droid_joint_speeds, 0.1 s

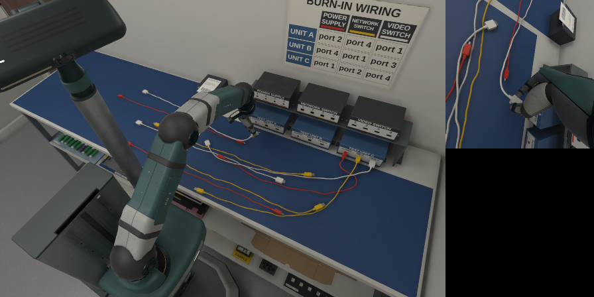R joints -90 47 71 46 -59, 76 637 947, 52 -9 -85, -69 55 -47, 6, tips 16 33 124, 16 63 126, 7 45 63. Torso joints 632. Base. Camera 431 -34 1819, -38 49 -78, 85 51 -10

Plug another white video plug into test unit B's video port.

[-0.01, -0.01, 0.03, 0.59, -1.56, 1.00, 0.000, 0.000, 0.000, 0.000, 0.000, 0.000, 0.000, 0.000, 0.000, 0.000, 0.000, 0.000, 0.00]
